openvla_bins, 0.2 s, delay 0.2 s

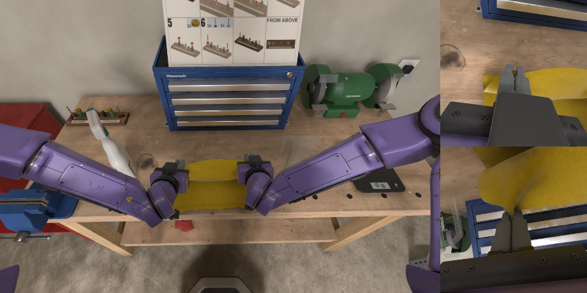R 93 40 662, -3 -34 94, -100 3 -2, 6. L -128 59 646, 8 -34 94, 100 7 -6, 6. Base. Head 0 52. Camera 1541, 0 -62 -79

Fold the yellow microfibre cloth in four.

129 139 133 124 127 127 19 128 140 133 125 129 130 19 128 128 128 128 128
